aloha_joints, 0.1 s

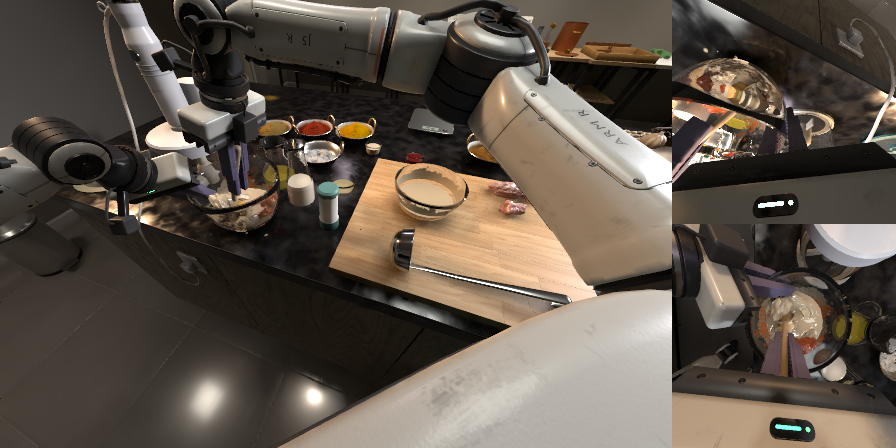R joints 105 9 -92 67 -78 83 16, 560 16 121, 15 18 -97, 67 -74 -3, 11. L joints 80 36 -75 94 65 -65 50, 631 97 62, 54 -31 -78, 21 95 -22, 11. Torso joints 353. Base. Head -22 47. Camera 143 -30 401, 63 -26 -73, -38 -93 0
[1.396, 0.634, -1.304, 1.635, 1.131, -1.139, 0.870, 0.09, 1.834, 0.162, -1.610, 1.169, -1.362, 1.447, 0.278, 0.08, 0.353, 0.000, 0.000, 0.000, -0.384, 0.821]

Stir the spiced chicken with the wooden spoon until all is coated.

[1.393, 0.635, -1.301, 1.631, 1.147, -1.136, 0.864, 0.00, 1.827, 0.194, -1.618, 1.184, -1.407, 1.389, 0.262, 0.01, 0.353, 0.000, 0.000, 0.000, -0.384, 0.821]
